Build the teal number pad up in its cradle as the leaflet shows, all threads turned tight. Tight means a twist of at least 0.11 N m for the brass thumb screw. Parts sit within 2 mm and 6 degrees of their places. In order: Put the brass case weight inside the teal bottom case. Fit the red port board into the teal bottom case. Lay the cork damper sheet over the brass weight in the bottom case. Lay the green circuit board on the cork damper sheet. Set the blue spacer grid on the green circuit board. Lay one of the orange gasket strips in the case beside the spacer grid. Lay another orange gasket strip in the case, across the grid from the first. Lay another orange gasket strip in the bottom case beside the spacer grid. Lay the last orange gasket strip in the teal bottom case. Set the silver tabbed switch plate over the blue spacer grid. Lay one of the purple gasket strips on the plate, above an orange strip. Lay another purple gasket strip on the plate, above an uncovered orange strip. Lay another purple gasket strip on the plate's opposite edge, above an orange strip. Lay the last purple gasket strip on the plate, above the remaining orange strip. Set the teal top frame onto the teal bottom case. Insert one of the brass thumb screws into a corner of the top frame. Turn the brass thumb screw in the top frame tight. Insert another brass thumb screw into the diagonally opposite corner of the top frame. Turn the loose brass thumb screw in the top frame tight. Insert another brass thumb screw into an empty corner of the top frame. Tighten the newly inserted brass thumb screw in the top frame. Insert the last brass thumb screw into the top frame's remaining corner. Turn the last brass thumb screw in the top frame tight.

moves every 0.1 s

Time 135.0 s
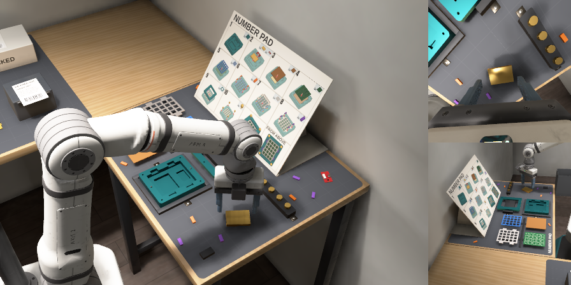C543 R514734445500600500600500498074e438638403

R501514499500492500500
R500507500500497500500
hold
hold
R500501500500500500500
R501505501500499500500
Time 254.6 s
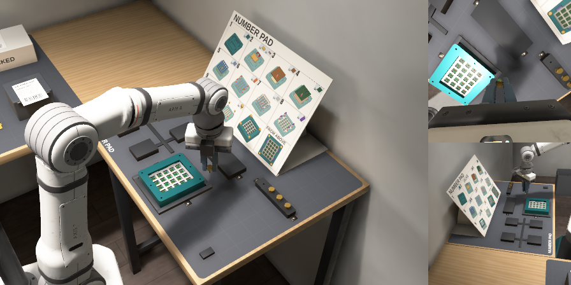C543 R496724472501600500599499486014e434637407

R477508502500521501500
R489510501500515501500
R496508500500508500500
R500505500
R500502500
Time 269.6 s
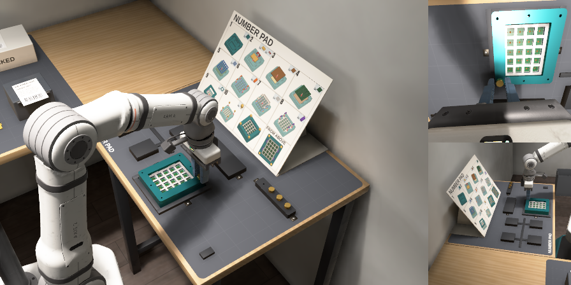C543 R490733472500600500440500580020e434637408

hold
R500500500
hold
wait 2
R500500500500524500500
R500500500500547500500
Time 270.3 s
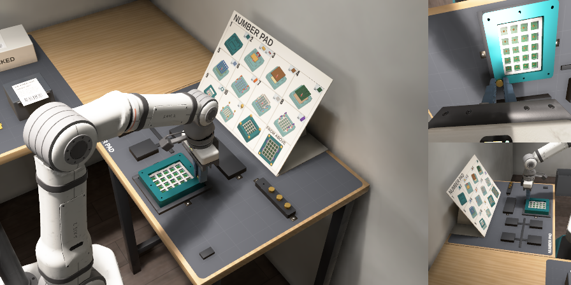C543 R490733472500600500460500592014e434637408

R500500500500557499500
R500500500500557499500
R500500500500557500500
R500500500500558500500
R500500501500558500500
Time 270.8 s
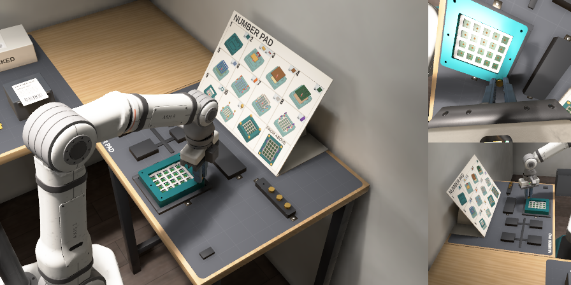C543 R490733472500600500550500587014e434637408

R500500501500558500500
R500500501500558500500
R500500501500557500500
R500500501500557500500
R500500501499558500500
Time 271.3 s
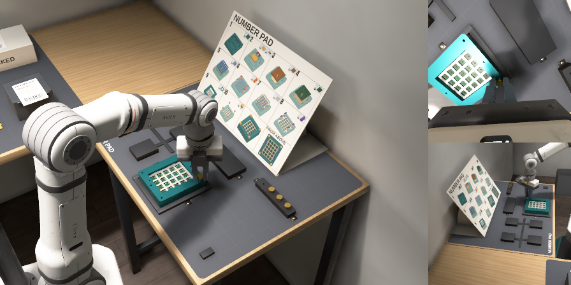C543 R490733472500600500600500490014e434637408

R500500501499558500500
R500500501500558499500
R500500501500558499500
R501500501500557499500
R501500501500557500500
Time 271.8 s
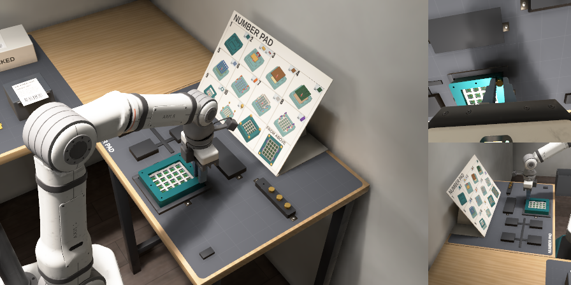C543 R490733472500600500541500409014e434637408

R501500501500558500500
R501500501500558499500
R501500500500558499500
R501500500500558499500
R501500500500558500500
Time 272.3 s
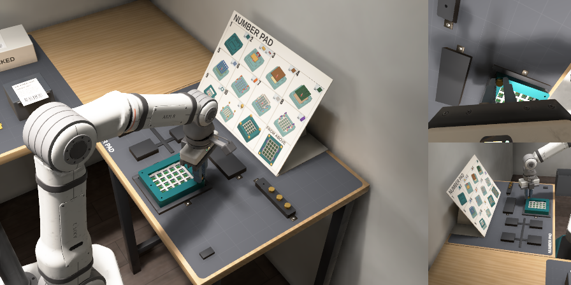C543 R490733472500600500441500419014e434637408

R501500500500557499500
R501500500500557499500
R501500500500558499500
R500500500500558500500
R500500500500558500500
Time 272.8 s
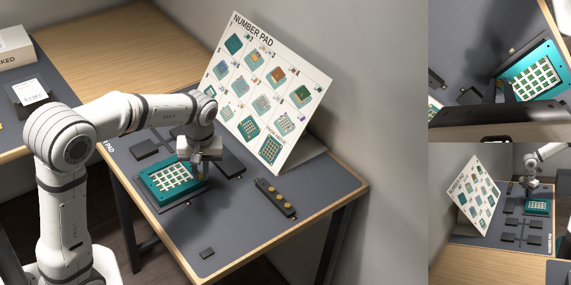C543 R490733472500600500400500510014e434637408

R500500500500554500510
R500500500500534500507
R500500500500513500500
hold
R500500500500496500500
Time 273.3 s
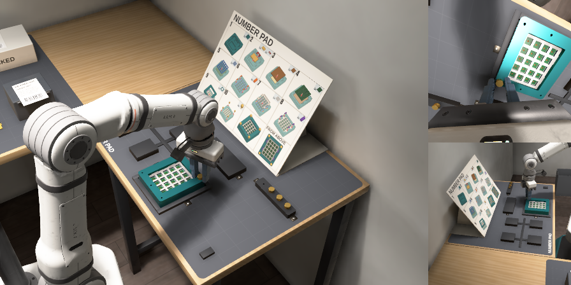C543 R490733472500600500413500549021e434637408

R500500500500477500500
R500500500500456500500
R500499500500444500500
R500499500500442500500
R500500500500442500500
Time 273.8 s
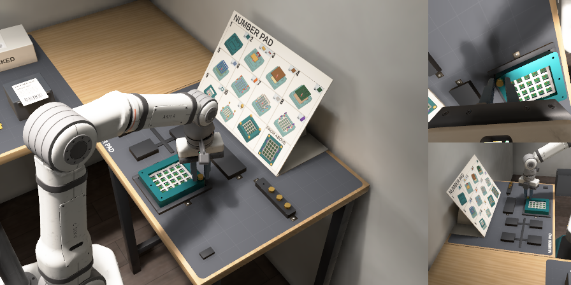C543 R490733472500600500405500467021e434637408

R500500500500443500500
R500500500500443500500
R500500500500442501500
R500500500500442501500
R500500500500443500500
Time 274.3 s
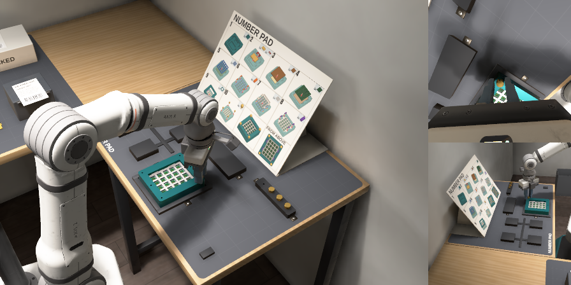C543 R490733472500600500481500402021e434637408

R500499500500443500500
R500500500500442500500
R500500500500442501500
R499500499500442501500
R500500500500442500500
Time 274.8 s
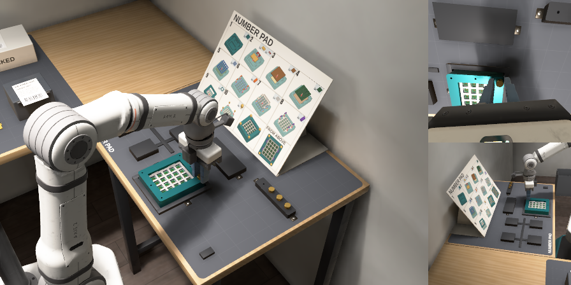C543 R490733472500600500576500434021e434637408

R500500500500443500500
R500499500500443500500
R500500500500442500500
R500500500500442500500
R500500500500442501500
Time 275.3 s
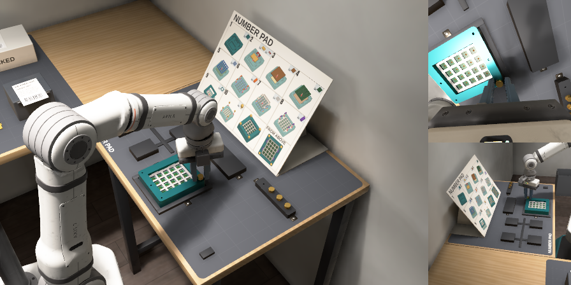C543 R490733472500600500595500532021e434637408

R500500500500442501500
R500500500500443500500
R500500500501443500500
R500499500500442500500
R500499500500442500500
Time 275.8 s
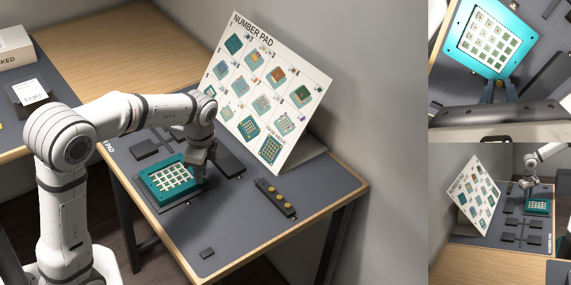C543 R490733472500600500519500598021e434637408

R500500500500442500500
R500500499500443501500
R500500500500447501500
R500500500500466500500
R500500500500486500500
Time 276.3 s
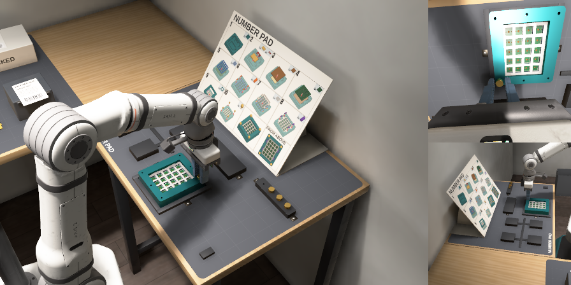C543 R490733472500600500442500582021e434637408

hold
R500500500500500500486
hold
hold
hold
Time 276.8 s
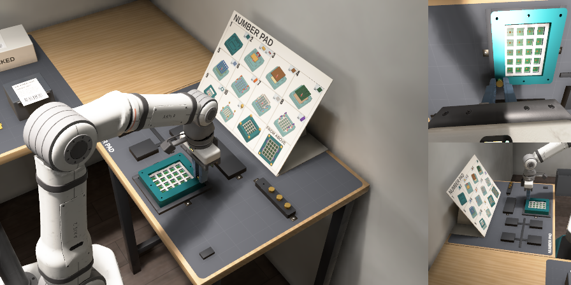C543 R490733472500600499440500580014e434637408

hold
hold
R500499500501524500500
R500499500500547500500
R500499500500557500500
R500499500500557500500
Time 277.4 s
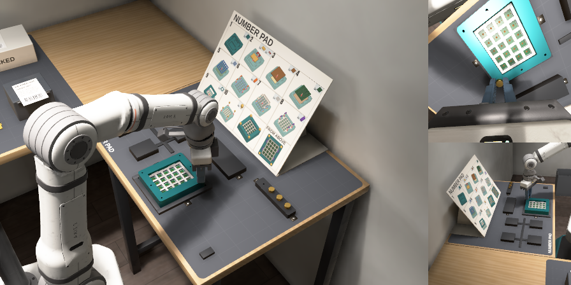C543 R490733472500600500500500600014e434637408

R500499500500557499500
R500499500500558499500
R500499500500558500500
R500500500500558500500
R500500501500557500500
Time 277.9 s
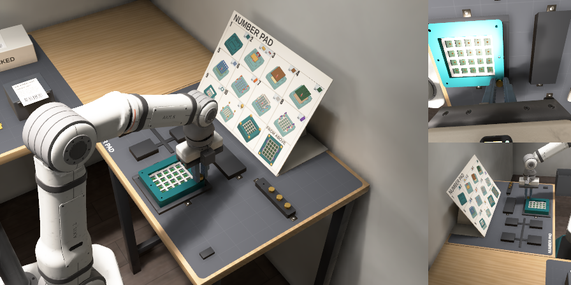C543 R490733472500600500587500550014e434637408

R500499501500557500500
R500500501499558500500
R500500500499558500500
R500500500500558500500
R500499500500558499500
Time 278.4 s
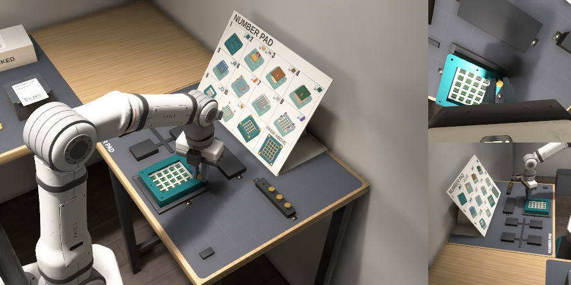C543 R490733472500600500587500450014e434637408

R500500500500557499500
R500500500500557500500
R500500500500558500500
R500500500500558500500
R500500500500558500500
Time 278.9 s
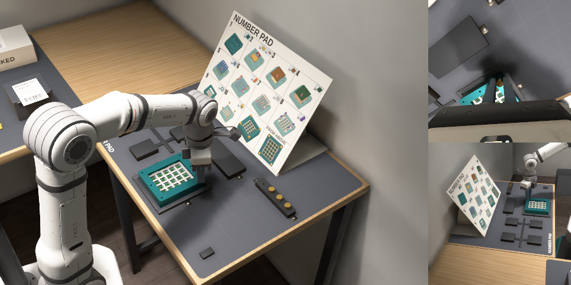C543 R490733472500600500500500400014e434637408

R500500500500558500500
R500500500499557499500
R500500500499557499500
R500500500500558500500
R500500500500558500500
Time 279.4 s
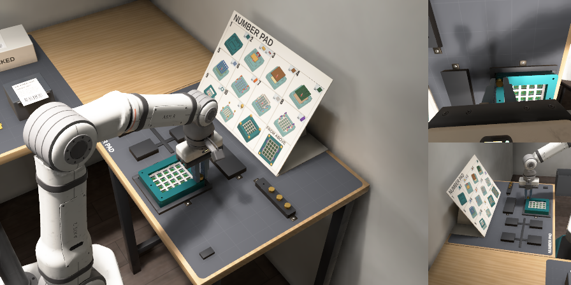C543 R490733472500600500414500450014e434637408

R500500500500558500500
R500500500500557500500
R500500500500557499500
R500500500500554499510
R500500500500535500507
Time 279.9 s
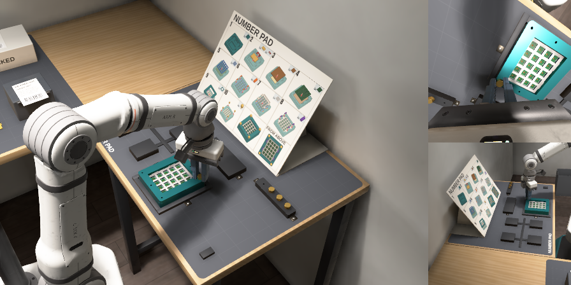C543 R490733472500600500411500545016e434637408

hold
R500499500500502500500
R500499500500496500500
R500500500500477500500
R500500500500456500500
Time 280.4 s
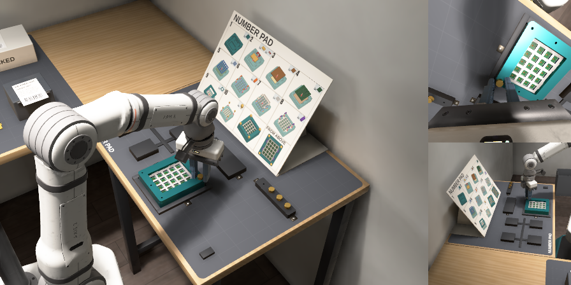C543 R490733472500600500404500529021e434637408

R500500500500444500500
R500500500500442500500
R500500500500442500500
R500500500500443500500
R500499500500443500500
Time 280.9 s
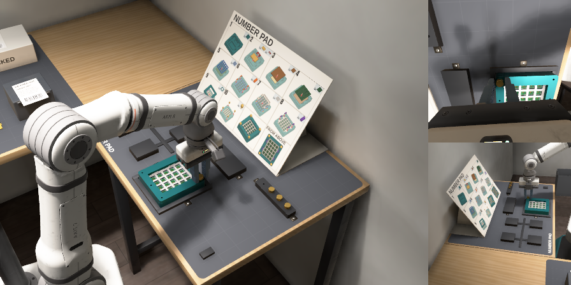C543 R490733472500600500427500432021e434637408

R500500500500442501500
R500500499500442501500
R500500500500442501500
R500499500500442500500
R500500500500443500500
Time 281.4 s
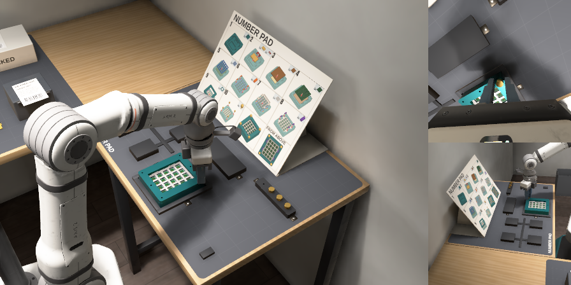C543 R490733472500600500523500403021e434637408

R500500500500443500500
R500500500500442501500
R500500500500442501500
R500500500500442500500
R500500500501443500500
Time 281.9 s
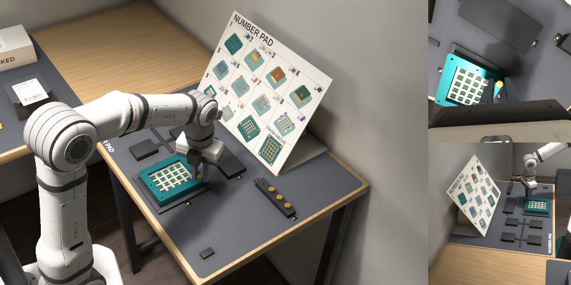C543 R490733472500600500592500461021e434637408

R500499500500443500500
R500499500500442500500
R500500500500442500500
R500500499500442501500
R500500500500442501500
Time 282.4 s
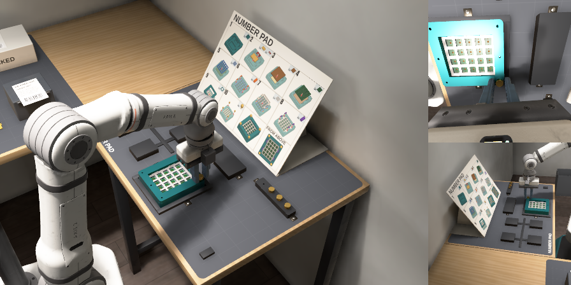C543 R490733472500600500573501569021e434637408

R500500500500443500500
R500500500501443500500
R500500500501442500500
R500500500500442500500
R500500500500442500500
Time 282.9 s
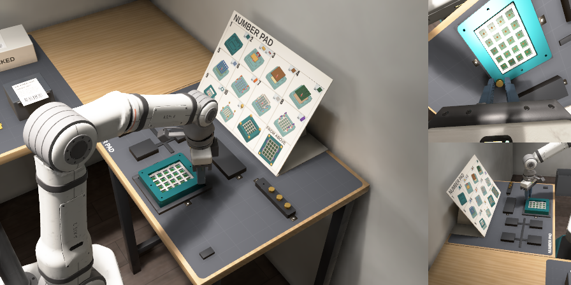C543 R490733472500600500477500597021e434637408

R500499500500446500500
R500499500500466500500
R500500500500487500500
R500500500
R500500500500500500486
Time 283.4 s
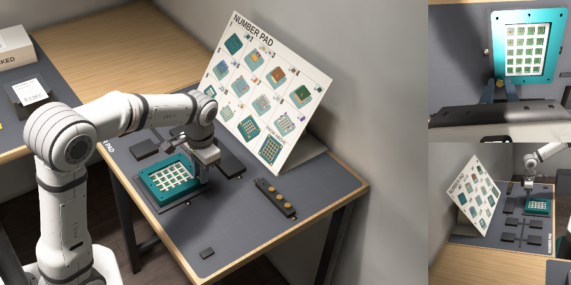C543 R490733472500600500440500580021e434637408

hold
hold
hold
hold
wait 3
R500500500500524500500
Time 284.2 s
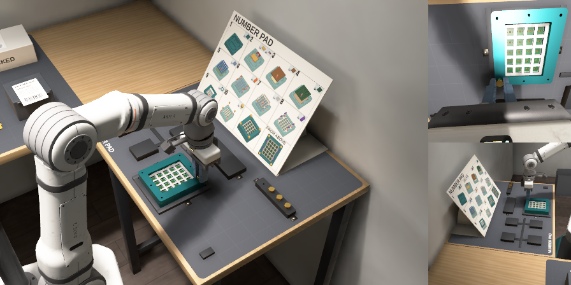C543 R490733472500600500440500580014e434637408

R500500500500547500500
R500500500500557500500
R500500500500557500500
R500500500500557500500
R500500500500558500500
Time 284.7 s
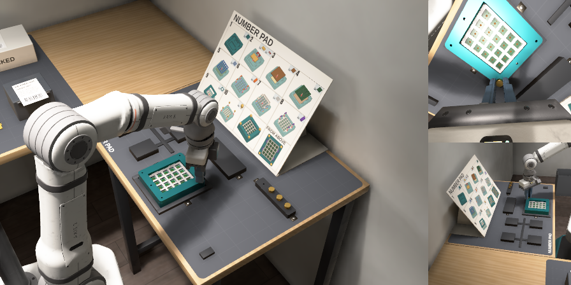C543 R490733472500600500530500595014e434637408

R500500500500558500500
R500500500499558500500
R500500500499558500500
R500500500500557499500
R500500500500557499500
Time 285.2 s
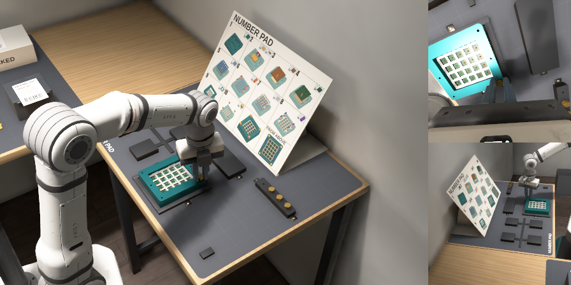C543 R490733472500600500598500521014e434637408

R500500500500558500500
R500500501500558500500
R500500500500558500500
R500500500500558500500
R500500500500556500500
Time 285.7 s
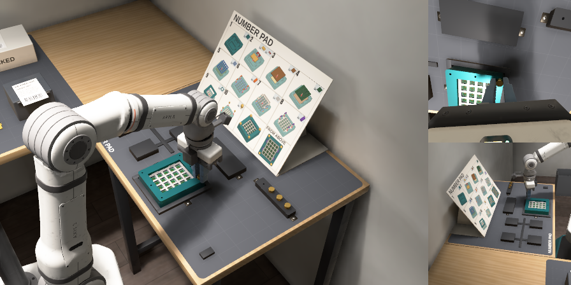C543 R490733472500600500567500426014e434637408

R501500500500545500500
R501500500500534500500
R501500500500529500500
R501500500499528500500
R501500500499527500500
